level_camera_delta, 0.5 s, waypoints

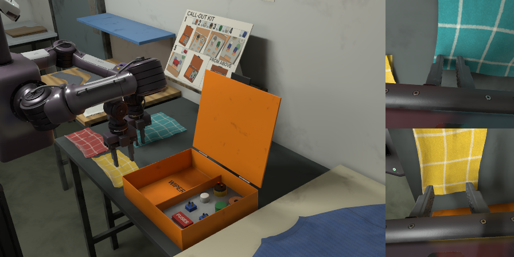R -293 789 1331, 1 100 0, 83 -1 55, 50. L -272 853 1585, 0 100 1, 86 -1 52, 19. Base. Camera 1646, -2 45 89, 100 6 0

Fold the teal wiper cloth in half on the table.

R500500500 L490503452499500500501 B500500500
